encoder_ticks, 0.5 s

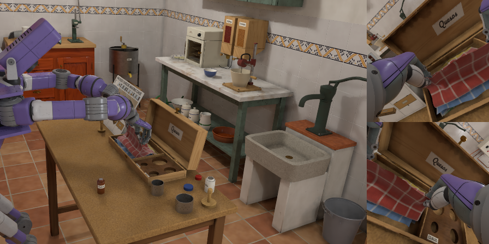R joints 125 28 -111 81 64 -53 66, 657 -104 106, -1 0 -100, 100 1 -1, 0, tips 15 42 124, 22 50 126, 5 46 125, -13 47 122. L joints 115 27 -93 78 57 -64 60, 664 85 113, 0 0 -100, -100 1 0, 0, tips 11 -42 124, 22 -48 125, 8 -52 128, -13 -47 122. Torso joints 411. Base. Camera -56 -1684 877, 48 80 -35, 87 -49 8
3466,2372,786,2975,2779,1439,2803,0,15,42,124,22,50,126,5,46,125,-13,47,122,3352,2353,985,2940,2693,1324,2735,0,11,-42,124,22,-48,125,8,-52,128,-13,-47,122,411,0,0,2048

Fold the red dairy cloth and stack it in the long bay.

3426,2320,777,2854,2803,1492,2752,0,19,73,108,18,29,115,5,38,120,-13,48,122,3317,2298,984,2806,2697,1386,2677,0,20,-75,108,19,-29,115,5,-37,120,-13,-46,122,413,0,0,2048
